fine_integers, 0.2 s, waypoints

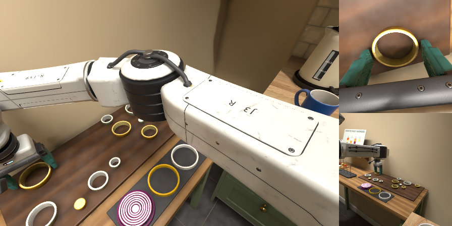R 904 295 37, 13 0 -99, -1 100 0, 84. Base. Camera 507 144 462, 56 -45 -69, -63 -78 0
90353,29497,3661,-106,30067,-68,8398,0,0,0

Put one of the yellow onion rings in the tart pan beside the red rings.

90348,29494,3664,-114,30072,-68,7275,19,-1,-1
